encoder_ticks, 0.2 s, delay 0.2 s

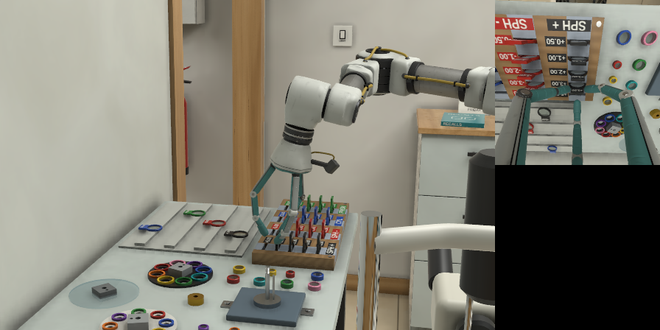R joints 100 27 -96 117 80 -84 26, 566 6 56, 21 1 -98, 41 91 10, 28, tips 0 -23 199, 19 11 200, -15 8 198. Torso joints 291. Base. Camera 244 1353 542, 26 -93 -24, -96 -27 0
3190,2357,954,3383,2958,1090,2345,28,0,-23,199,19,11,200,-15,8,198,291,0,0,2048

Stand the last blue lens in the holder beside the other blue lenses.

3196,2352,961,3366,2968,1086,2332,34,0,-24,199,20,12,200,-19,11,199,291,0,0,2048
